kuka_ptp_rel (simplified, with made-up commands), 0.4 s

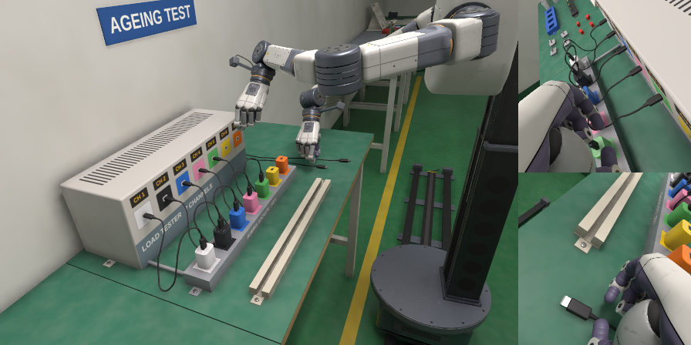R joints 58 14 -87 80 83 -48 -27, 458 102 27, -12 1 -99, 6 100 0, 11, tips 18 29 106, 17 65 108, 7 44 74, -10 41 65, -22 39 59. L joints 82 38 -87 85 51 -107 129, 630 301 216, 12 -1 -99, -9 -100 0, 10, tips 18 -29 107, 17 -65 108, 6 -44 74, -10 -40 66, -21 -39 59. Torso joints 758. Base. Camera 243 1202 608, 32 -81 -49, -94 -33 -7

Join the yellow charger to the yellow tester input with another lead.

R: PTP_REL {A1 -1.56, A2 -1.37, A3 -1.31, A4 -4.15, A5 1.31, A6 2.29, A7 -3.60}
R: GRIP(11.0)
L: PTP_REL {A1 0.02, A2 0.01, A3 0.01, A4 0.07, A5 0.01, A6 -0.06, A7 0.03}
L: GRIP(10.0)
